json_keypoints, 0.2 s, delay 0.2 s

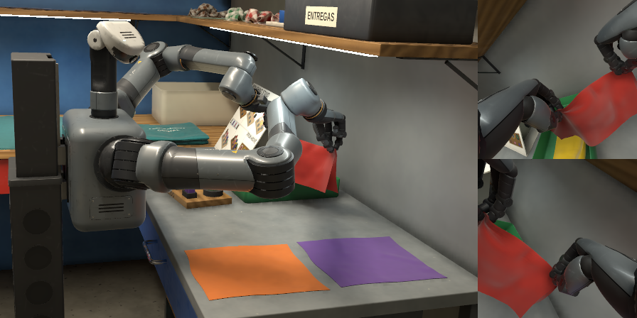R 657 -34 192, 33 6 -94, 82 48 31, 0, tips 14 40 121, 23 45 123, 6 53 120, -14 42 56. L 563 107 192, 29 0 -96, -87 -42 -27, 0, tips 17 -47 120, 25 -62 125, 6 -62 122, -14 -43 57. Base. Camera -149 -1466 549, 34 91 -24, 94 -34 5
{"right": {"points": [617.7, -40.9, 305.3, 648.7, -38.8, 189.0, 665.1, -29.2, 195.3], "thumb": [13.8, 40.0, 120.6], "index": [23.3, 44.9, 123.0], "middle": [5.6, 53.4, 120.1], "ring": [-13.5, 42.4, 56.4]}, "left": {"points": [527.2, 106.4, 306.4, 554.0, 102.6, 189.1, 571.3, 111.1, 194.5], "thumb": [16.7, -47.0, 120.2], "index": [24.9, -62.2, 124.8], "middle": [5.6, -62.2, 122.4], "ring": [-13.6, -43.1, 56.5]}, "base": [0.0, 0.0, 0.000]}

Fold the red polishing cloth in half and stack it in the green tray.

{"right": {"points": [626.8, -2.8, 303.6, 661.8, 2.4, 188.5, 676.4, 14.3, 195.2], "thumb": [20.3, 62.0, 110.1], "index": [22.2, 31.7, 116.6], "middle": [5.6, 50.3, 118.3], "ring": [-13.3, 41.8, 57.1]}, "left": {"points": [512.9, 128.3, 307.0, 542.8, 125.7, 190.4, 558.6, 136.6, 196.0], "thumb": [20.4, -67.9, 109.1], "index": [23.9, -45.7, 118.2], "middle": [5.6, -53.5, 118.4], "ring": [-13.5, -43.1, 56.4]}, "base": [-0.2, 0.0, 0.000]}
